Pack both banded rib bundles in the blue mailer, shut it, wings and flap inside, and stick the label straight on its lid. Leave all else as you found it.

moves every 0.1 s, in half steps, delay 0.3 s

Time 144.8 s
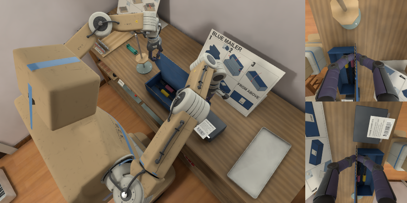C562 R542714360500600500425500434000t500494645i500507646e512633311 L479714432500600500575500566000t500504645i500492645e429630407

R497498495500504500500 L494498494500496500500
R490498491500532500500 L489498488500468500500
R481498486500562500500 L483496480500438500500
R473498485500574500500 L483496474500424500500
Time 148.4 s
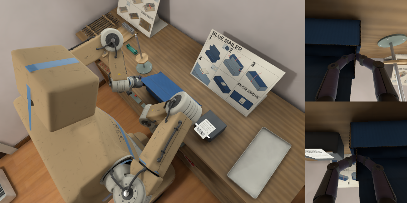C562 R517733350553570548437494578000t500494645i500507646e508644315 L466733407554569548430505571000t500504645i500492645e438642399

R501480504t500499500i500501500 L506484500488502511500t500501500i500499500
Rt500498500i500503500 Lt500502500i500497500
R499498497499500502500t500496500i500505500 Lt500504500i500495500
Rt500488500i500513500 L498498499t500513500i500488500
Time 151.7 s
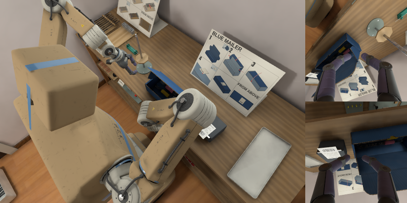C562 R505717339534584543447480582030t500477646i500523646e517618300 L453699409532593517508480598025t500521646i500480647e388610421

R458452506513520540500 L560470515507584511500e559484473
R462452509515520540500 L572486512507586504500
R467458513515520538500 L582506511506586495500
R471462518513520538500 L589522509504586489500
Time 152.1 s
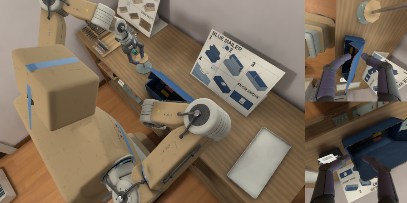C562 R496706341518586548468459586030t500477646i500523646e523613289 L463688413522597503567483573025t500521646i500480647e396606416

R477466526513520538500 L594532507502586482500
R481470534515520538500 L593540504502582480500
R484474537515520538500 L585550497503576478500e571570493
R487478540515520538500 L574560490504568474500e559578498
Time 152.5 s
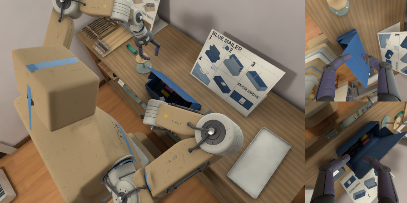C562 R489698345502583555495445583030t500477646i500523646e528614280 L481690415523597491596479519025t500521646i500480647e411611412

R493482548515520538500 L562574482505560472500
R500486554515520538500e526554485 L550582474505552470500
R503490558515520538500e522556490 L541590469503548470500
R502490559515520538500 L538596466504546468500
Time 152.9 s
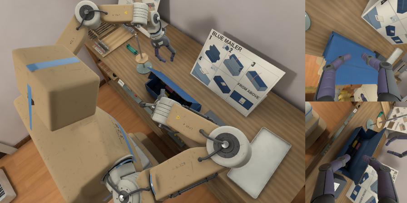C562 R487693353490577564520439577030t500477646i500523646e533620276 L498700414529593478590466472025t500521646i500480647e422622411

R503490558514518536500 L536594465503542470500
R504492554513518531500 L533586469503536471500
R502494534510512520500 L519554479502524480500
R498496514505504510500 L506524489501510490500
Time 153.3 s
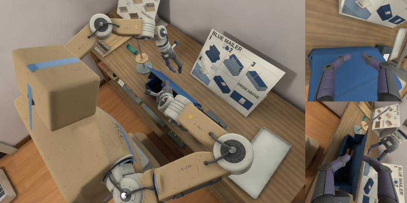C562 R488691367480564575551442563030t500477646i500523646e537633275 L509721406538586466561449439025t500521646i500480647e430642410

L499506496
hold
hold
hold
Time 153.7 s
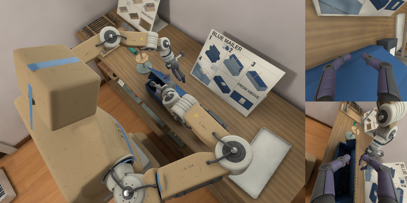C562 R488690374477557579563446556030t500477646i500523646e538638275 L514731403542582461545444430025t500521646i500480647e431650408

hold
hold
L494496498
hold
hold
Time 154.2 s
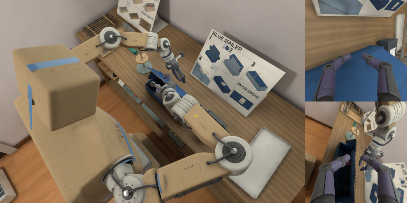C562 R488690374477556579563446556030t500477646i500523646e538638275 L514732403542582461545444431025t500521646i500480647e431651408

hold
R506522508 L493516496
R515544519499500502500 L488534492e502540494
R519550521 L486542491e499542496
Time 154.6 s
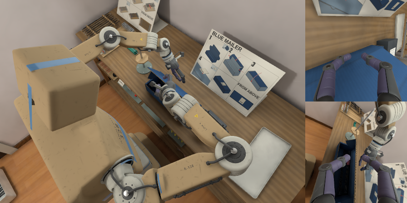C562 R488690374477557579563446556030t500477646i500523646e538638275 L513731403542582461545444431025t500521646i500480647e431650409

R516538516t500504500i500496500 L486536491
R508520507 L487524489
R502504501i500496500 L487510488
Rt500504500i500496500 L490502491
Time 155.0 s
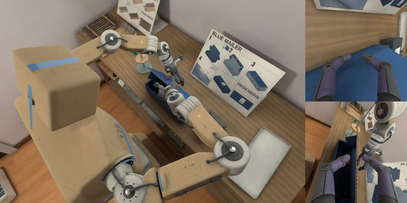C562 R492699377476557579563447557030t500477646i500523646e538645277 L512739402542582461545444431025t500521646i500480647e431655409

R498498499t500504500i500496500
Ri500496500
Rt500504500i500495500
Rt500504500i500496500
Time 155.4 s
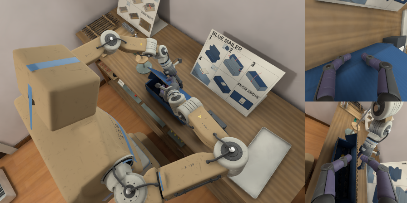C562 R492700378477557579563447557019t500483646i500518646e538647277 L510742400542582461545444431025t500521646i500480647e430657410

Rt500504500i500495500
Rt500504500i500495500
Rt500504500i500495500
Rt500504500i500495500
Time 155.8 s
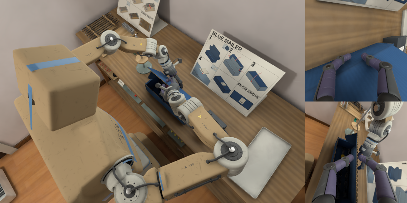C562 R492701378477557579563447557009t500487646i500513646e538647277 L510742400542582461545444431025t500521646i500480647e430657409

R497500497510500488500t500504501i500501500
R491502495525500474500t500504501i500501500e505526491
R488506492534498465500t500505497i500489495e502548488
R488506490535500461500t500516490i500471484e501568484
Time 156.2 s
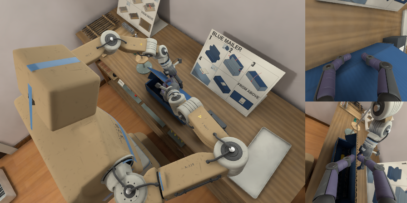C562 R493701378478555581561443555001t500492646i500509647e538648277 L510742400542582461545444431025t500521646i500480647e430657409

R488508490537500461500t500525482i500458470e494592479
R490508491537500461500t500528481i500458468e486602479 L496496499
R492510491538500460500t500527482e474610481
R492510491537502461500e465606485
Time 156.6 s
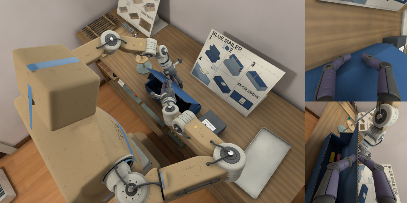C562 R491702377490538592542418539000t500494645i500508646e538661273 L510742400542582461545444431025t500521646i500480647e430657409

R492512491540502460500t500525483e457598489
R492516491540502458500e454586492
R490518491540502458500e456574494
R491520489540502460500i500456467e456564499
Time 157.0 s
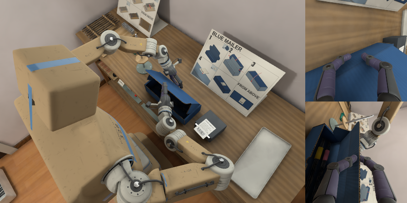C562 R489704376498515599516403515000t500495644i500509646e532682270 L510741400542582461545444431025t500521646i500480647e430657410

R490524491537502461500
R492528491534502465500t500525484i500456465
R492532491528502471500
R495532494519502481500
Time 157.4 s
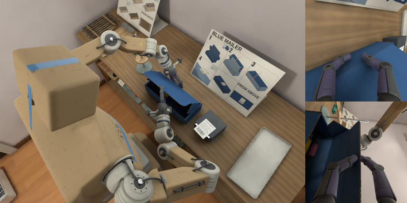C562 R487708374499490599489401490000t500495644i500510647e523695269 L510742400542582461545444431026t500521646i500480647e430657409

R501534498 Lt500499501
R505534504498502499500
R506528506493502502500t500522486i500455465
hold
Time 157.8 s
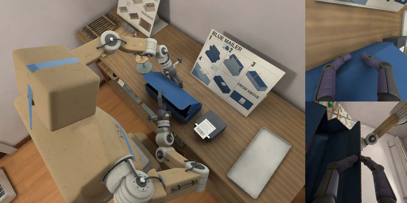C562 R486714372496476597475406476000t500497643i500510647e516702270 L510742400542582462546444431025t500521646i500480647e430657409

hold
R503502503 Lt500501499
hold
R505506504493500508500
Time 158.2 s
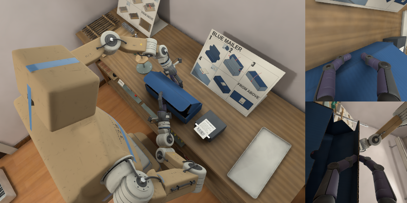C562 R486718373497478597476406478000t500496644i500509646e515703270 L510741401543582462546444431024t500520647i500480647e430657409

R510518509481500521500 Lt500501500
R515526513473502527500e518482502
R518530516473502527500e519480506 Lt500501500
R516526516479500521500t500525484
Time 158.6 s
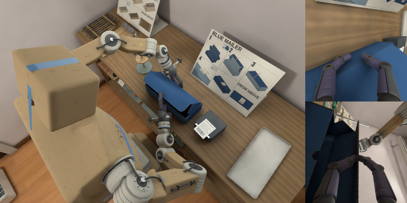C562 R487719373497481598480404480000t500496644i500509646e515703269 L510742401543582462546444431025t500521646i500480647e430657409

R513518511486502510500
R510516507484502510500t500516491i500472484
R510522507474502523500t500502499i500496499 Lt500502500
R510526507464502535500t500499499i500501500
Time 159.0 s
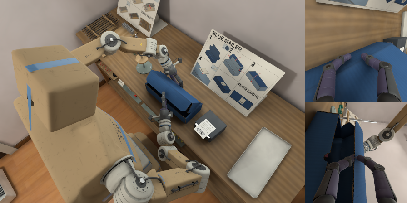C562 R489723375499493600495400493000t500493646i500510646e519700270 L511741401543582462546444431024t500520646i500480647e430657409

R510526507458504541500t500498499i500499500
R505518506457502543500e538452506
R503512503458500539500t500496500i500496498
R503506503461500538500t500490500i500503498
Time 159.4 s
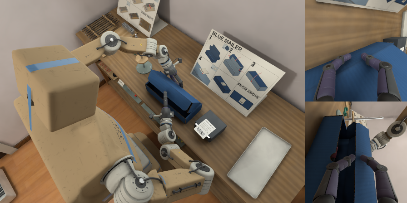C562 R491728376498512599515402512012t500491646i500519648e523696268 L511742401542582462546444431025t500521646i500480647e430657409

R504502501466500533500t500490500i500507499
R495494494470500528500t500491500i500510500
R481484479473502525500i500509501 Lt500501501
R470470469475502526500t500495500i500510501e523452507
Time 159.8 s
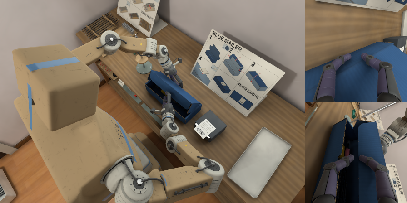C562 R491730377491535593540416536018t500482646i500517645e530686269 L510742401542582462546444431025t500521646i500480647e430657409

R469454471474500528500i500509501 Lt500501501
R479440481469498530500t500493500i500513501
R492430493466498533500i500511501
R508428507464500535500t500492500i500514500
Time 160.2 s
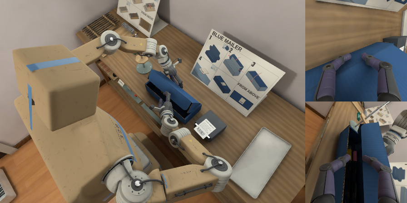C562 R485725372484548586555432548034t500476646i500526646e534677270 L510742400542582461545444431025t500521646i500480647e430657409

R525434520463500537500i500506500e506408535
R537442530461500536500i500499500
R540456534464500533500i500494500
R533468529473500527500 Lt500500499
